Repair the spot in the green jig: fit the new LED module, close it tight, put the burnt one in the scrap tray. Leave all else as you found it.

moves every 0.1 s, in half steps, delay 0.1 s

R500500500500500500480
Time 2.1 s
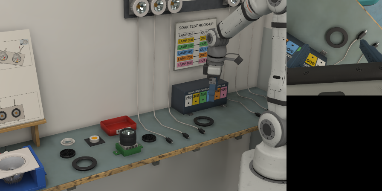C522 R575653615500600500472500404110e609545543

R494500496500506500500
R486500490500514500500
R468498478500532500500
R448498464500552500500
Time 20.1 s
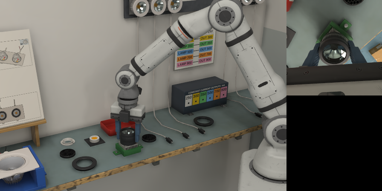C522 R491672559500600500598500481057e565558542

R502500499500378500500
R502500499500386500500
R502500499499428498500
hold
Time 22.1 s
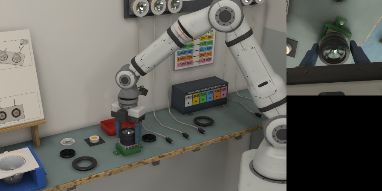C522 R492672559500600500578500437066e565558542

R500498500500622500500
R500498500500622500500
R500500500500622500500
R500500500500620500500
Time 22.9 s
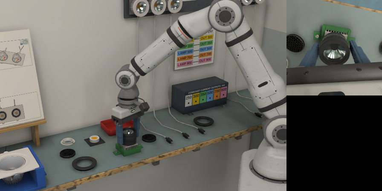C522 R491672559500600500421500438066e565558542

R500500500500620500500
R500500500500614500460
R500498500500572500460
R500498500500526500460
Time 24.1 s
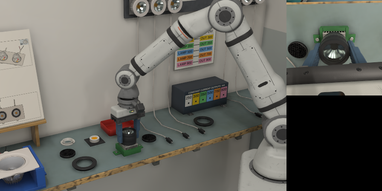C522 R491672559500600500423500437057e565558542

R500500500500380500500
R500500500500380500500
R502500499500380500500
R502500499500382500500
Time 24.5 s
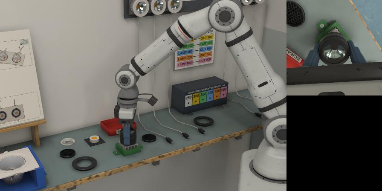C522 R491672559500600500500500400057e565558542

R502500499500382500500
R500500500500380500500
R500500500500380500500
R500500500500380500500
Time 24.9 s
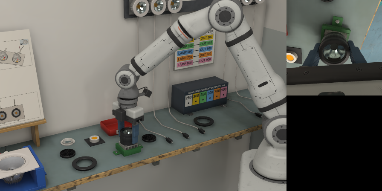C522 R491672559500600500577500437057e565558542

R500500500500380500500
R500498500500380500500
R500498500500382500500
R500496500500382500500
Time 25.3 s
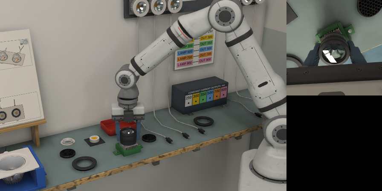C522 R491672559500600500598500520057e565558542

R502494499500380500500
R502492499500388500500
R500486500500430500500
R500480500500474500500
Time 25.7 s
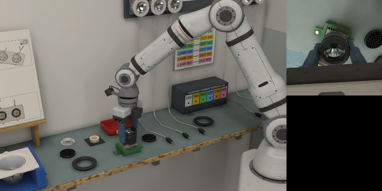C522 R492671559500600500552500585057e565558542

R500468500
R500458500
R500462500
R500476500
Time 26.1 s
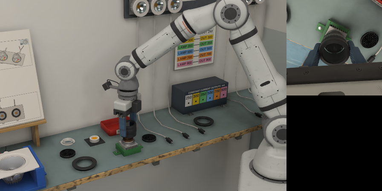C522 R491663559500600500548500588057e569556541

R500488500
hold
hold
hold
R489500500500508500500
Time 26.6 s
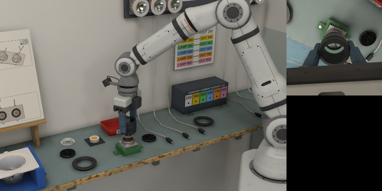C522 R492661559500600500548500587057e570555541

R475500496500516500500
R455500493500532500500
R435500492500546500500
R416498491498558501500
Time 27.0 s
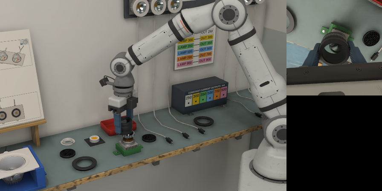C522 R486661558500600500559499580057e566557541

R404502488499564503500
R413512489501560502500
R430526489500548500500
R456550495500528500500
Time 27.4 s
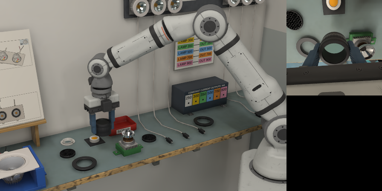C522 R468662556500600500588500547057e552566541

R476568498
R491566499
R500554500
R502536499
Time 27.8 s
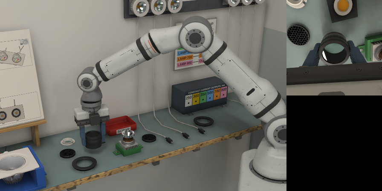C522 R461675555501600500593499536057e543574542

R502522499
R500510500
hold
hold
